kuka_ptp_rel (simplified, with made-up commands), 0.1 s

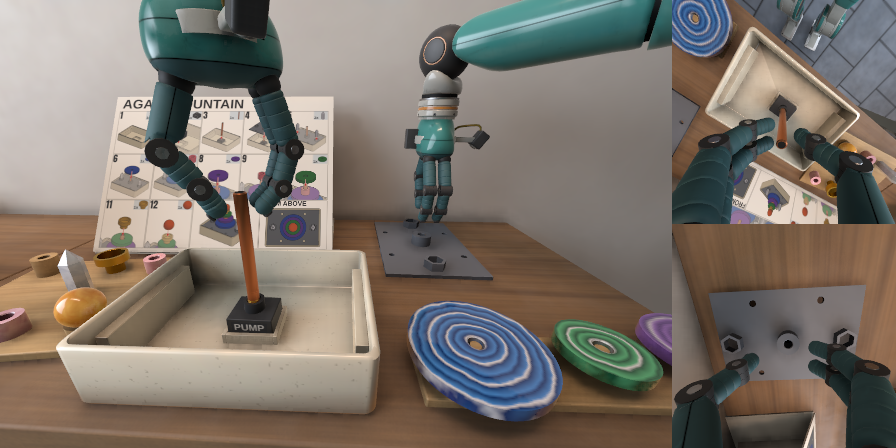R joints 95 54 -70 69 88 -87 -132, 612 -238 75, 1 0 -100, -98 21 -1, 54, tips 0 -36 145, 12 35 146, -12 35 146. L joints 103 44 -65 109 -87 97 -160, 422 37 153, 1 0 -100, -39 92 0, 21, tips 0 20 145, 12 -18 146, -12 -19 147. Torso joints 434. Base. Head -9 21. Camera 195 -14 209, 93 -14 -35, -15 -99 0

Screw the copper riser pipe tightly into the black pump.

L: PTP_REL {A1 0.09, A2 -0.10, A3 -0.08, A4 -0.08, A5 0.04, A6 0.00, A7 6.29}
L: GRIP(20.8)
